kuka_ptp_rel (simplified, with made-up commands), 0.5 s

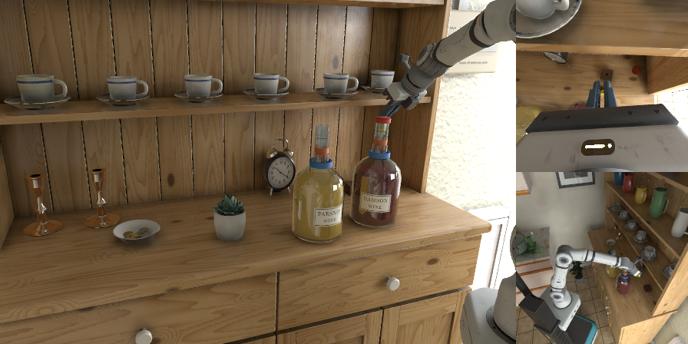R joints 65 14 97 29 32 -42, 376 -553 296, 49 -46 -74, -68 -73 1, 6. Torso joints 567. Base. Camera 340 780 521, 30 -90 -31, -95 -31 1

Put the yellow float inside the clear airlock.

PTP_REL {A1 -11.88, A2 -6.42, A3 -0.46, A4 -15.00, A5 4.29, A6 21.59}
GRIP(4.6)
